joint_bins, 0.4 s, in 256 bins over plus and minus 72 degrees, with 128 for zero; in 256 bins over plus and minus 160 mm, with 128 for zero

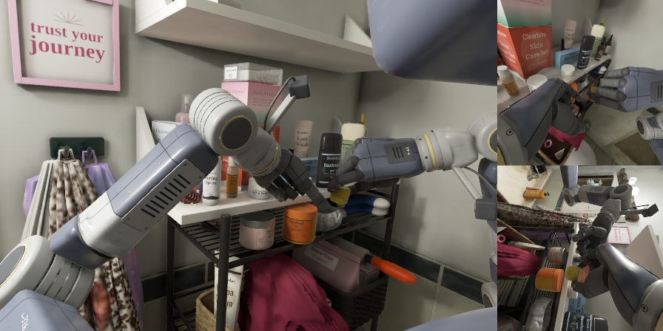R joints 33 80 -20 105 86 -93 -51, 465 -107 1548, 76 24 -60, -17 97 18, 13, tips 15 28 124, 16 66 125, 6 45 63, -10 43 56, -22 42 51. L joints 24 93 -42 102 78 -83 84, 438 -50 1537, -9 -73 -67, -99 14 -2, 28, tips 15 -17 124, 15 -77 125, 6 -43 74, -10 -40 66, -21 -39 60. Torso joints 831. Camera -29 164 1681, 96 -19 -19, -18 -98 6

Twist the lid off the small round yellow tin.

132 112 134 141 135 130 120 0 129 126 129 127 130 129 128 128 128 128 128 128 128 128 128 124 130 126 123 126 130 128 75 128 128 128 128 128 128 128 128 128 128 128 128 128 128 128 128
